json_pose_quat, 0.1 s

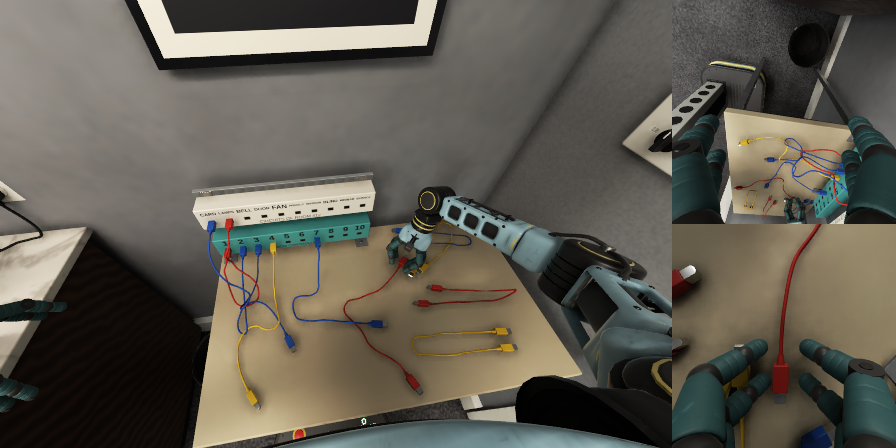R 477 -268 803, -18 27 -95, 69 72 8, 28, tips 19 -22 132, 19 22 131, -19 22 131, -19 -22 131. L 303 440 1021, 5 -26 -96, 99 16 1, 112, tips 18 66 131, 19 -66 131, -19 -66 131, -19 66 131. Base. Camera 128 -12 1450, 63 -11 -77, -17 -99 0
{"right": {"position": [0.477, -0.268, 0.803], "rotation": [0.134, -0.361, -0.918, -0.097], "gripper": 0.028, "thumb": [0.019, -0.022, 0.132], "index": [0.019, 0.022, 0.131], "middle": [-0.019, 0.022, 0.131], "ring": [-0.019, -0.022, 0.131]}, "left": {"position": [0.303, 0.440, 1.021], "rotation": [0.104, 0.642, 0.755, -0.084], "gripper": 0.112, "thumb": [0.018, 0.066, 0.131], "index": [0.019, -0.066, 0.131], "middle": [-0.019, -0.066, 0.131], "ring": [-0.019, 0.066, 0.131]}, "base": [0.000, 0.000, 0.000]}

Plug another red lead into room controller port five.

{"right": {"position": [0.476, -0.266, 0.802], "rotation": [0.129, -0.363, -0.918, -0.092], "gripper": 0.027, "thumb": [0.019, -0.021, 0.131]}, "left": {"position": [0.303, 0.439, 1.021]}}
